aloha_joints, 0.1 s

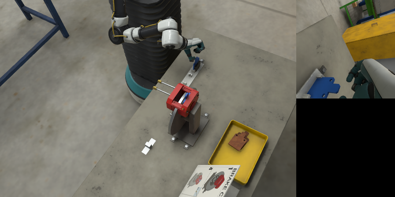R joints 5 29 120 60 -81 -79, 451 -231 865, 50 -1 -87, 2 100 0, 18, tips 17 24 107, 17 70 108, 6 43 74, -10 40 66, -21 39 60. Torso joints 346. Base. Camera 853 -1031 1950, -38 37 -85, 82 55 -13
[0.083, 0.499, 2.086, 1.055, -1.410, -1.376, 0.19, 0.017, 0.024, 0.107, 0.017, 0.070, 0.108, 0.006, 0.043, 0.074, -0.010, 0.040, 0.066, -0.021, 0.039, 0.060, 0.346, 0.000, 0.000, 0.000]

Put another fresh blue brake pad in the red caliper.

[0.082, 0.493, 2.069, 1.059, -1.407, -1.398, 0.19, 0.017, 0.024, 0.107, 0.017, 0.070, 0.108, 0.006, 0.044, 0.073, -0.010, 0.040, 0.066, -0.021, 0.039, 0.060, 0.346, 0.000, 0.000, 0.000]
